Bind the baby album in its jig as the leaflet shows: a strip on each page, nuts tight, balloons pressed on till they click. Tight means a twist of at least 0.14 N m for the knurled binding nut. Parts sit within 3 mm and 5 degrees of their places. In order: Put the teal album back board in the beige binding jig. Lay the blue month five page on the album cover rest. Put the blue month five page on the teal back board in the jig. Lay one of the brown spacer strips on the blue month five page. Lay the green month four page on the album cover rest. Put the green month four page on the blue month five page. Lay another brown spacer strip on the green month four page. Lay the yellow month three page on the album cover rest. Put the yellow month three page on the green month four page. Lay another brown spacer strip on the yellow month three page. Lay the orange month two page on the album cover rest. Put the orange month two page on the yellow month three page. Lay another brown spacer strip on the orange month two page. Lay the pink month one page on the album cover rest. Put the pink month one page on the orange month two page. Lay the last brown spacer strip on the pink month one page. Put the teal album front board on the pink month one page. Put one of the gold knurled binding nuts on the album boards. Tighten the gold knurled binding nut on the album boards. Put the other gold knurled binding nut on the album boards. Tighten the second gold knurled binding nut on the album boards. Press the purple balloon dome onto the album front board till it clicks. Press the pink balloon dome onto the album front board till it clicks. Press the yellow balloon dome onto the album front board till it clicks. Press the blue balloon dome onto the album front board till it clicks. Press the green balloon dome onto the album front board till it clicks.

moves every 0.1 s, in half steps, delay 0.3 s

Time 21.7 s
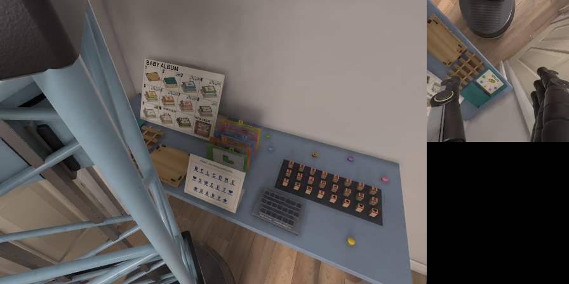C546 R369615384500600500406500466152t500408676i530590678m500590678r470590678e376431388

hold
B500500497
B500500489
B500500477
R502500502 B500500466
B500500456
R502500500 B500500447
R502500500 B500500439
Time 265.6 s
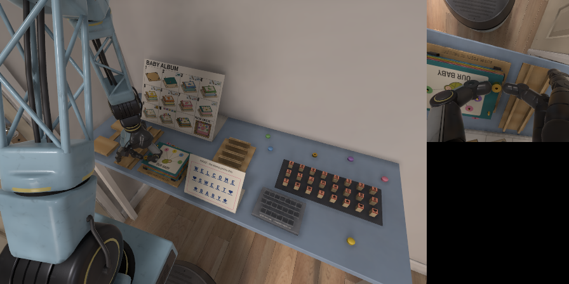C546 R422673395497600500400497503020t500476657i530607670m500520659r470606670e447498353

R502500500500390502500t500500501i500507495r500508494
R500500500500390500500i500505496r500506495
R502502502500392500500i500504497
R500500502500396502500
R500500500500398502500r500503497
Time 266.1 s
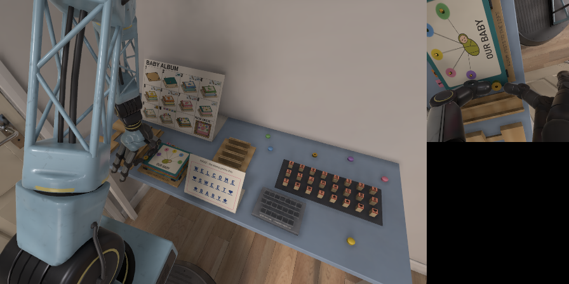C546 R422672395498600497448496415022t500476658i530621660m500521660r470623659e462503355

R500500500500400500500
R498500500500422500500
R500500500500462500500i500501499r500504496
hold
R500500500
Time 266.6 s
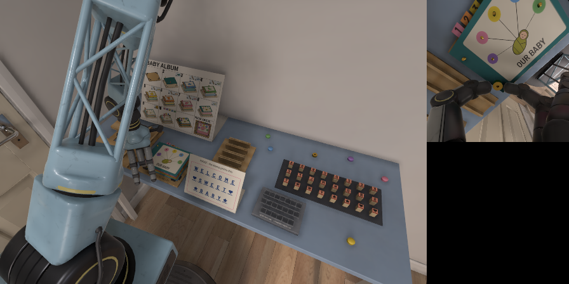C546 R422672395501600496535496407022t500476658i530624658m500521660r470622660e474509357

Rr500503497
R500500500500504500500t500504500m500497500
R502500500500506500500t500505500m500495500r500503497
R502498500500530500500t500505500
R502498500500566500500t500501499i500499501m500498499r500503497
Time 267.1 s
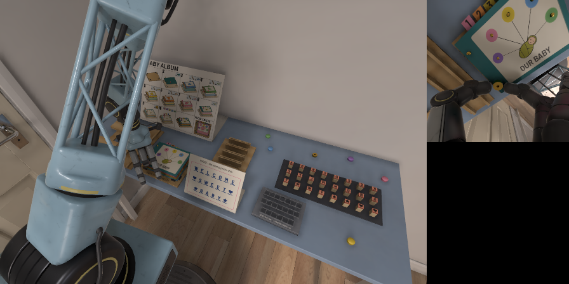C546 R422673395502600496538496408021t500476658i530625657m500521660r470621660e475509357

R500500500500592500500t500502498i500495504m500495497r500501499
R500500498500602500500t500505496i500493506m500490494r500497502
R500500498500604500500t500507496i500493506m500488494r500494505
R498500498500606498500t500508497i500492506m500488495r500493505
R500500500500608498500i500492506r500495503
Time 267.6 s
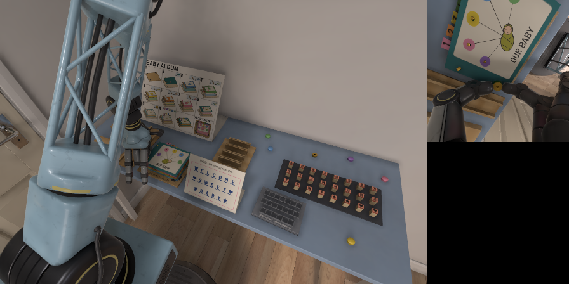C546 R422672395499600496477496403013t500480657i530621660m500517659r470618663e467505356

R500500498500610500500i500492506m500490496r500496503
R500500498500612500500t500507497i500492505m500491496r500493504
R498500498500614498500t500506497i500492505m500492496r500493504
R498500498500614498500t500505498i500492505m500493497r500496502
R499502496500614500500t500504498i500492505m500494498r500495502
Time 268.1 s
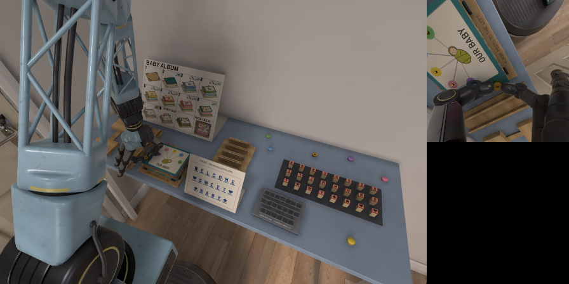C546 R422672395496600499405496470012t500481657i530610669m500516659r470609670e453499354

R498502498500614500500m500495498r500495503
R498500498500614498500t500503498i500497501m500495498r500494503
R498502498498614498500t500503499m500496499
R498502498498614498500t500501499i500501499m500498499r500500499
R498502498500604498500t500499500m500499500r500504498
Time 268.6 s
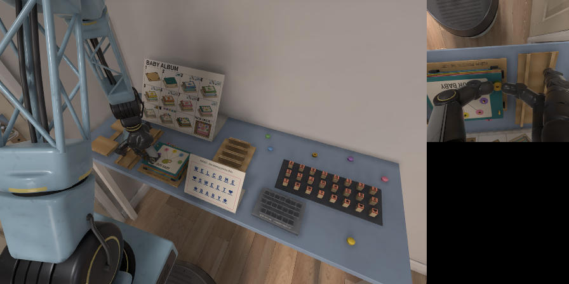C546 R422672395497600503428496570012t500480658i530599675m500516660r470600674e437496352

R496500497500528500500m500501500r500504498
R498502498500438500500t500499500i500501500
R502502498500390500500t500499500m500501500
R500500498500382500500t500497500m500503500
R500500498500382502500t500496500
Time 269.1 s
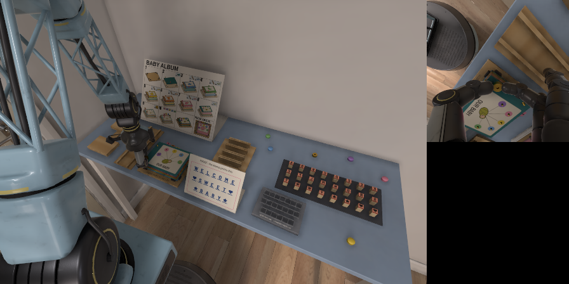C546 R422672395499600503464497593015t500479658i530600674m500518660r470601673e430496351

R502500500500384502500t500496500e561510508
R502502500500384502500t500498500i500504498r500504498
R500500500500384502500t500500501i500514491m500501500r500513492
R502500502500388500500t500501500i500514491r500516489
R502500500500390500500t500501500i500513491r500515489
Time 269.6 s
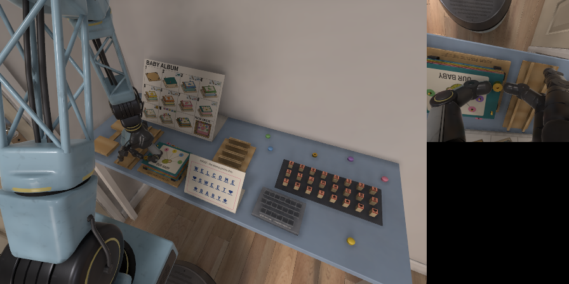C546 R422673395497600500401497510022t500475657i530602674m500521660r470602673e446498353

R498500500500390502500i500511491r500511491
R502500500500390502500i500509492r500507494
R502502500500392500500
R498500502500394500500r500502498
R498500502500396500500r500502499
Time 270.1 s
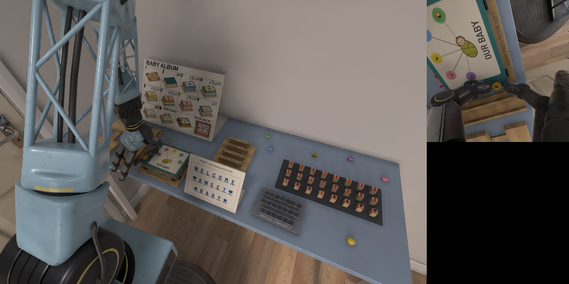C546 R422672395498600497443496418022t500476658i530621660m500521660r470622659e463503355

R502500500500400502500
R500502500500414502500
R500504500500450500500i500501500
R500504500
R498504500
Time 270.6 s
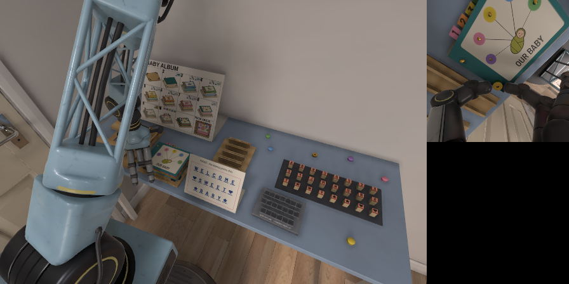C546 R422673395501600497532497405022t500476658i530624657m500521660r470625656e476509357

hold
Rt500499501
hold
Rt500501501m500498500
R502502500500504500500t500504501m500495500
hold
R502502498498506500500t500504501m500500501
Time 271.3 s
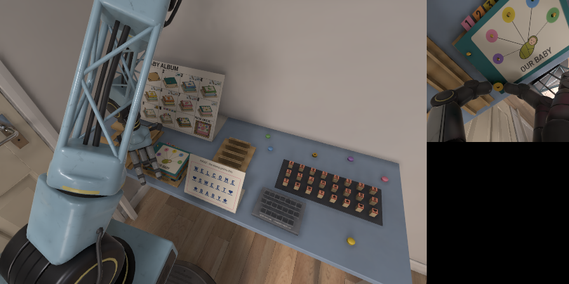C546 R422673395501600497539497408021t500477657i530625657m500521660r470625657e476510357

R500502498498506500500t500500501m500501500
R500504498500506500500t500502499i500498502m500493497r500499501
Rt500507495i500494505m500483491r500495504
R502502498500504500500t500513493i500493506m500476486r500492507
R502502500t500513493i500493506r500492506
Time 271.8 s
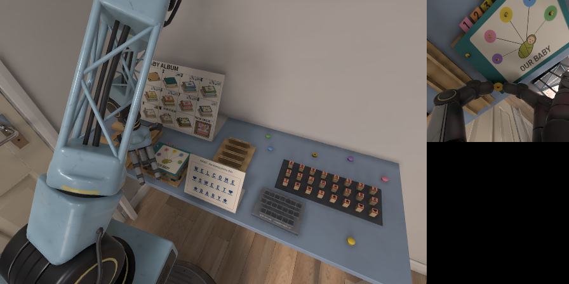C546 R422673395501600497535496407016t500480657i530625657m500519660r470625657e475509357

Rt500514493i500492506m500477487r500492506
Ri500492506r500492506
R500502500498504500500i500492506r500492505
R502502500498514500500i500492505r500492505
R502502500500528500500i500494504r500492505
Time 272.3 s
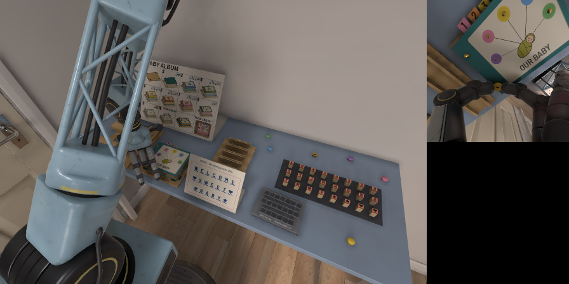C546 R422673395501600497534497406012t500481657i530614666m500516659r470614665e475509357

R502502500500546500500i500497502r500492505
R500502500500560500500i500497502r500493504
R502502498500566500500i500498501r500496502
R502502498498568500500i500499500r500498501
R502502498498568500500r500498501
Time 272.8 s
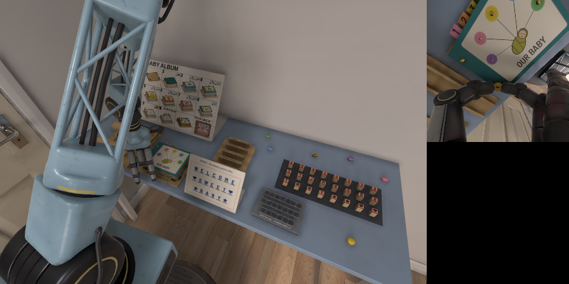C546 R422673395500600497509497400011t500481657i530606671m500516659r470602673e471507357

R502502498498566498500t500514492i500498501
R500502498498566498500i500496502
R500504498500568500500
R503502496500568500500
R501502496500566500500i500497501r500499500
